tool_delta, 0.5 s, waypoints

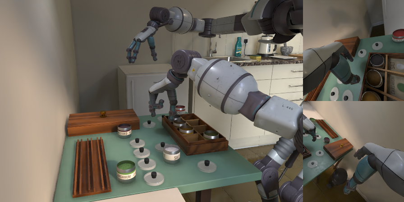R -41 143 1304, 0 100 0, -83 -1 -56, 119, tips 21 -14 152, 30 130 154, 6 130 155. L 39 326 941, 0 100 0, 81 0 -59, 41, tips 21 -15 154, 21 -100 154, 9 -53 88. Base. Camera 1196, 0 28 96, 100 1 0

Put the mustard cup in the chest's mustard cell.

R500500500500500500500t500500500i500500500m500500500 L399382507500499480500t500500500i500500500m500499504 B500500500
